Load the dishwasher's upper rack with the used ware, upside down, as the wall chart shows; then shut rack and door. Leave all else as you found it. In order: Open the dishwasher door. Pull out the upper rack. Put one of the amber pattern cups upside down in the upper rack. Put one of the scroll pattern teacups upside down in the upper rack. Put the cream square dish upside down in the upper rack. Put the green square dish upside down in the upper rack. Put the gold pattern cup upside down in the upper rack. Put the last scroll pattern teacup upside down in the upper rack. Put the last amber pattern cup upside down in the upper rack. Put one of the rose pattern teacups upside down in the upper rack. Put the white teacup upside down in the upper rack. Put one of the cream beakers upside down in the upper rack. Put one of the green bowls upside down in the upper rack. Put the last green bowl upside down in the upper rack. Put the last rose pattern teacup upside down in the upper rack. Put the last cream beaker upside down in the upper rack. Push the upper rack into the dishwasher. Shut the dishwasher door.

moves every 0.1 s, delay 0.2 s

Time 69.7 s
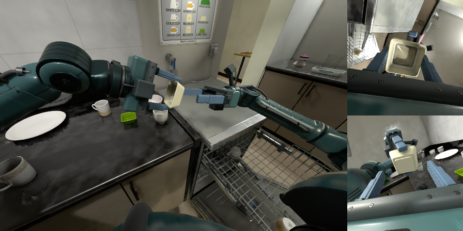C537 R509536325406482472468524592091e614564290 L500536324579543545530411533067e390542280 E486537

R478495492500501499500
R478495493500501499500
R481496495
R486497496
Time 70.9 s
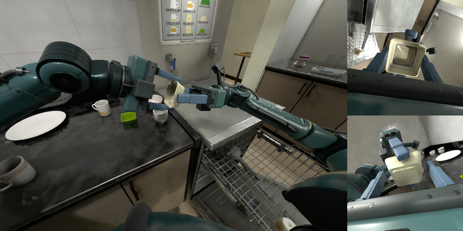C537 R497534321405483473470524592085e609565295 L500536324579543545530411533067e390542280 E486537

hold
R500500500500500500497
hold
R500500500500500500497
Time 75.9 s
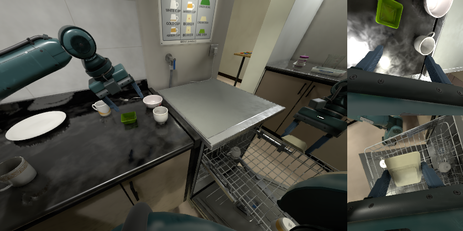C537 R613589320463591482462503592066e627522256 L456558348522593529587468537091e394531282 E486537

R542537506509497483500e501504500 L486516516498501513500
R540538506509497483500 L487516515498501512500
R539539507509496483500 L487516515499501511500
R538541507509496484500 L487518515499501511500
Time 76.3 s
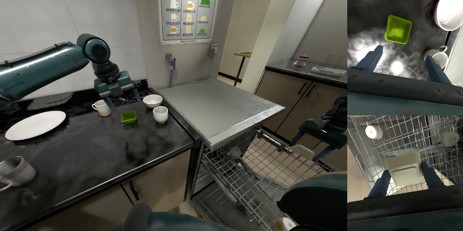C537 R631605322487599493458501591066e627523257 L450564355505596526592486536091e401530286 E486537

R535543508509497485500 L490517513499501508500
R533544508508497486500 L493515510499501505500
R529546507506498489500 L496511506
R525548506504499494500 L499505503
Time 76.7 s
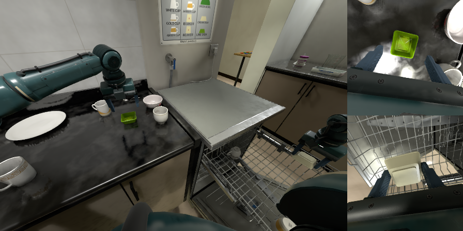C537 R647623325510599505453500588066e628528261 L445571361492597524594499534091e405531289 E486537

R520550505502500497500
R515549503
R509542502
R504533501
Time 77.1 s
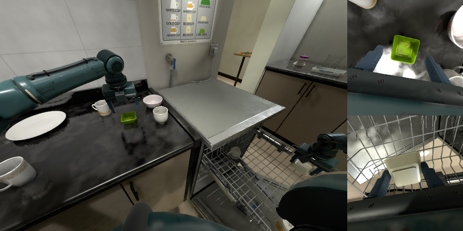C537 R657643327518598510452500588066e627543268 L444573362491597524594500534091e405532289 E486537

R501521501
R500509500
hold
hold
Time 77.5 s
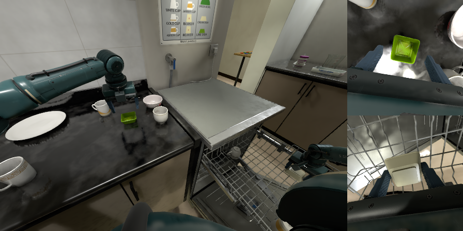C537 R659655328518598510452500588066e626551271 L444573362491597524594500534091e405532289 E486537

hold
hold
hold
R500499501
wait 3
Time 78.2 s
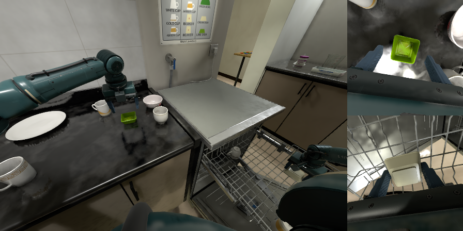C537 R659655328518598510452500588066e626551271 L444573362491597524594500534091e405532289 E486537

R500510499 L501512500
R500520498 L501523500
R500524498 L500529502e499511501
R501520498 L499527504
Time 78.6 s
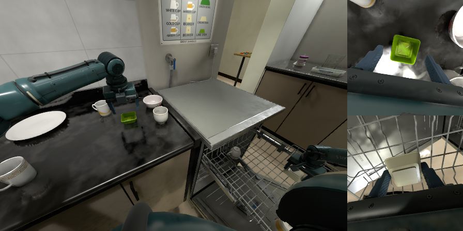C537 R659659328518598510452500588066e625554272 L444578362491597524594500534091e405534289 E486537

R501516498 L499521504
R500512499 L499516503
R500506500 L500507502
L500502500
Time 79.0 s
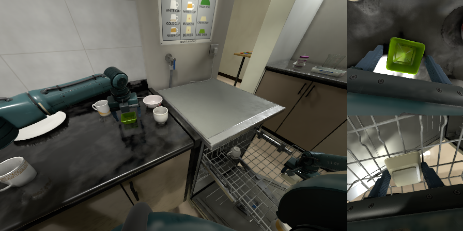C537 R659666327518598510452500588067e623560274 L444588364491597524594500534091e405538290 E486537

L500500500
R500501499499500500514 L500500500500500500494
hold
R500500500500500500500 L500500500500500500494
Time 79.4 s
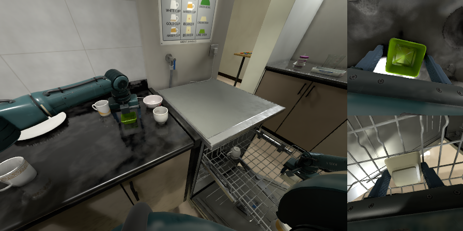C537 R659667327518598510452500588072e623561274 L444588364491597524594500534086e405539290 E486537

hold
L500500500500500500494
hold
L500500500500500500494
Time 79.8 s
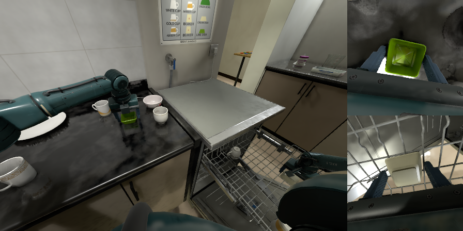C537 R659667327518598510452500588080e623561274 L444588364491597524594500534074e405539290 E486537

hold
L500500500500500500494
hold
R500499500 L500499500500500500494
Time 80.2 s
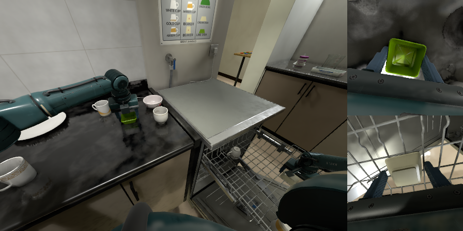C537 R659667327518598510452500588080e623561274 L444588364491597524594500534067e405539290 E486537

R498490499 L500495500
R496478498 L500490500
R495464498 L500485500
R493455497 L500481500
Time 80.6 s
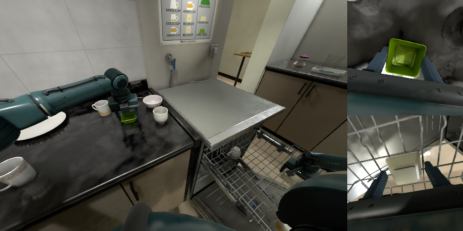C537 R659662327518598510452500588080e624556272 L444586364491597524594500534067e405538290 E486537

R491449497500500501500 L502477499501500498500
R488446497499500502510 L504474497502500495500
R484446497497501506500 L507475494502500493500
R479447496496502510500e501471482 L511477491503501490500e488491492
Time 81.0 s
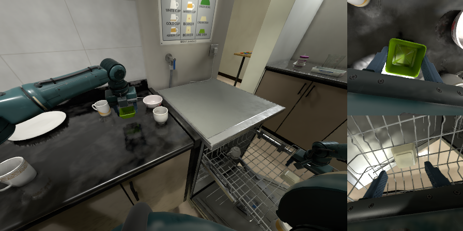C537 R655641325517598510452500588081e628538266 L445577363494597525594497534067e405534289 E486537

R473449495495502514500 L513480489503501489500e486495491
R469450494494502517500 L513481489503501489500e486500491
R466451495493502517500 L514482488503501489500e487499491
R463454495493502517500 L515483487503501489500e487502491
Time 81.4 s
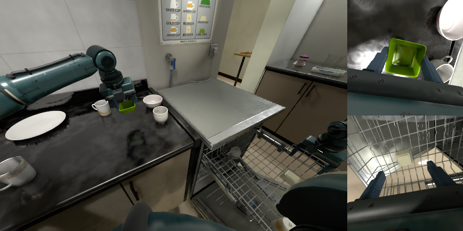C537 R645619323500600503455497589090e628526259 L450568359509595530593481532067e399532286 E486537

R461455495493502517500 L515483487503501489500e488501491
R459455495494502518500 L515484487503501489500e489502492
R457456495494502518500 L516485486503501490500
R455457495493502517500 L517485486503501489500
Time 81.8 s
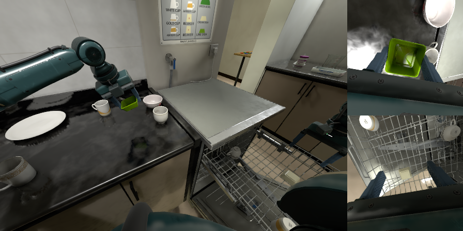C537 R629599321476597494458495591090e627521254 L456560353524591534589465530067e394532282 E486537

R454459496493502517500 L517486486503501489500
R453460497494502518500 L517486486503501489500
R452462498494502517500 L517486486504501489500
R451463498493502517500 L517486485504501489500
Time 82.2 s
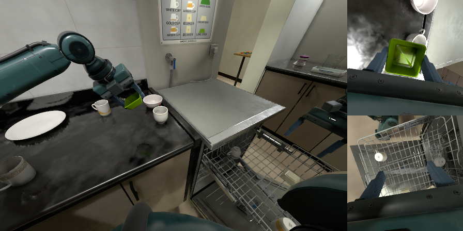C537 R609581318453587486462494592090e627519252 L463554347539584537583450527067e390534279 E486537

R450464498493502517500 L517487485503501489500
R450466499494502517500e502508504 L518487485503501489500
R449467500494502517500e503512505 L518487485503501489500
R448468500494502517500 L518488485503501490500
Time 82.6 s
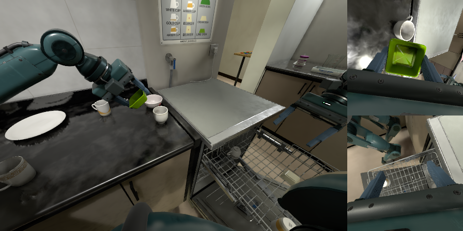C537 R588566318434572480466494594090e627521253 L471548341552575541574436522067e387537277 E486537

R447470501494502517500 L518488486503501490500
R447472502494502517500 L518488486503501489500
R446473503493503517500 L519488486503501489500
R445474504493503517500 L519489486504501489500
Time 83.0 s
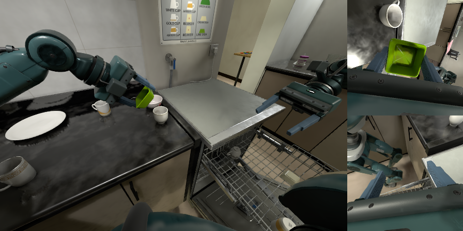C537 R566553318418552476469495595090e628526258 L478543334564564543563425519067e385540275 E486537

R445476505494502517500 L520489486504501489500
R445479506494502516500 L520490486503501489500
R445481507494503516500 L521489487503501489500e501505501
R444482509494503516500 L521490488503501489500e502505502
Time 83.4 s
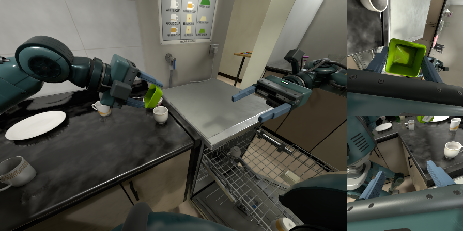C537 R539541320407526475473498596090e627537267 L488538327575549545549414513067e385543275 E486537

R445485510495503515500e484540537 L522493490503501491500e506505504
R447488510496502512500e479535537 L522496492502501493500e507505508
R455492509498502508500 L519498496502501495500
R465496508499502504500 L514501499
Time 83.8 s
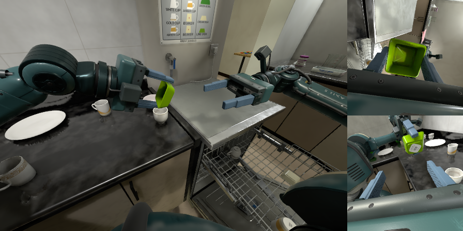C537 R519535323403507475475500597090e621553282 L496535324580538546539408510067e387545277 E486537

R480499506 L508501501
hold
hold
R501501500500500500500
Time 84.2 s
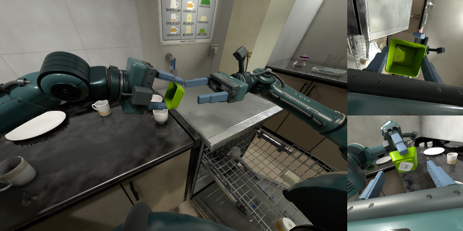C537 R510533325403503477477500597090e616558290 L500535323581536546537407508067e389545279 E486537

R500500500
R498500500
R490498496500501500500
R482497492499502500500
R476497491499502500500
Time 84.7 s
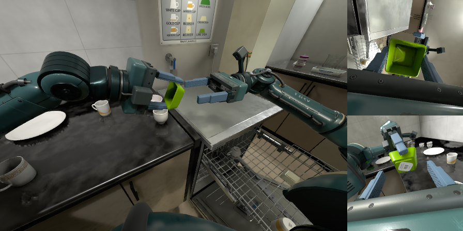C537 R509533325403503477477500597090e615558290 L500535323581536546537407509067e389545279 E486537

R474499492499501500500
R477500494499501500500
R484500497
R492500498
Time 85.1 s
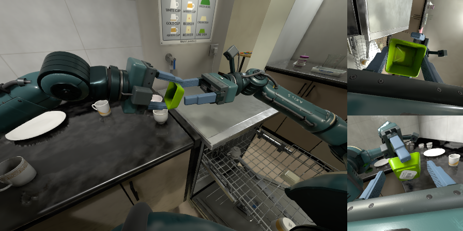C537 R499533321402503479479502598090e611559295 L500535323581536546537407509067e389545279 E486537

hold
R500500500
R500500500500500500497
hold
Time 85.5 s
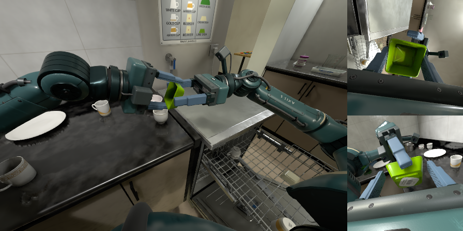C537 R496533320402503479479502598090e610559296 L500535323581536546537407509067e389545279 E486537

R500500500500500500497
hold
R500500500500500500497
hold
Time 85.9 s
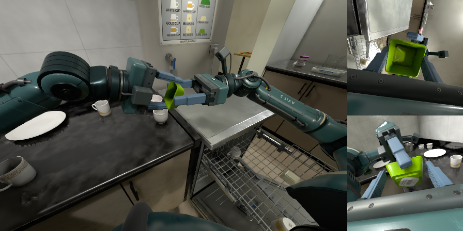C537 R496533320402503479479502598084e610559296 L500535323581536546537407509067e389545279 E486537

R500500500500500500497
hold
R500500500500500500497
hold
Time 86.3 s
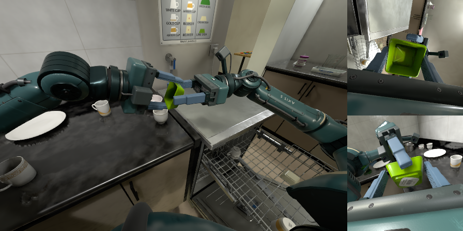C537 R496533320402503479479502598078e610559296 L500535323581536546537407509067e389545279 E486537

R500500500500500500497
hold
R500500500500500500497
hold
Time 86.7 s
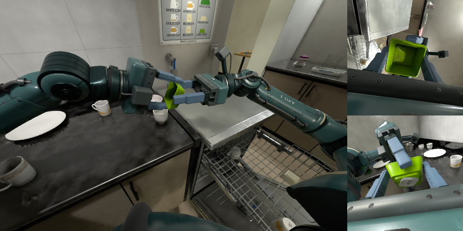C537 R496533320402503479479502598073e610559296 L500535323581536546537407509067e389545279 E486537

R500500499500500500497
hold
R500500499500499500497
hold
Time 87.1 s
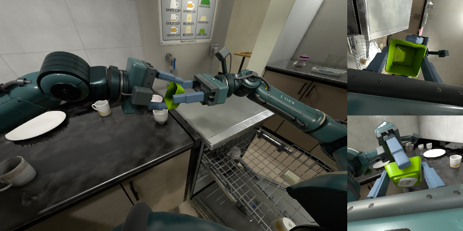C537 R496533320402503480480502598068e610559296 L500535323581536545537407508067e389545279 E486537

R500500499500500500497
hold
R500500499500499500497
hold
